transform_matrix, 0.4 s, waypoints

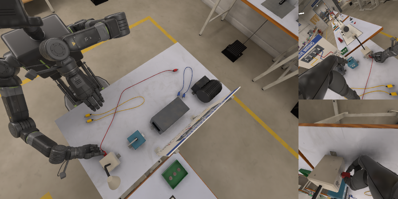R 685 -116 51, 61 79 0, -6 5 -100, 0, tips 13 37 123, 16 60 125, 7 45 62, -10 43 56, -22 42 51. L 497 12 356, 0 0 -100, -100 0 0, 96, tips 15 12 123, 21 -106 124, 4 -106 125, -13 -107 122, -28 -104 102. Base. Camera 806 38 928, -23 30 -93, 64 76 9
right matrix: 0.787 -0.062 0.614 0.685 -0.612 0.045 0.790 -0.116 -0.077 -0.997 -0.002 0.051; gripper: 0.000; thumb: 0.013 0.037 0.123; index: 0.016 0.060 0.125; middle: 0.007 0.045 0.062; ring: -0.010 0.043 0.056; little: -0.022 0.042 0.051
left matrix: 0.000 -1.000 -0.002 0.497 -1.000 0.000 0.001 0.012 -0.001 0.002 -1.000 0.356; gripper: 0.096; thumb: 0.015 0.012 0.123; index: 0.021 -0.106 0.124; middle: 0.004 -0.106 0.125; ring: -0.013 -0.107 0.122; little: -0.028 -0.104 0.102
base: 0.000 0.000 0.000

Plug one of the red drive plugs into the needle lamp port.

right matrix: 0.780 -0.073 0.621 0.695 -0.618 0.062 0.784 -0.115 -0.095 -0.995 0.003 0.057; thumb: 0.022 0.069 0.107; index: 0.023 0.027 0.107; little: -0.021 0.041 0.051
left matrix: 0.000 -1.000 -0.002 0.498 -1.000 0.000 0.002 0.012 -0.002 0.002 -1.000 0.355
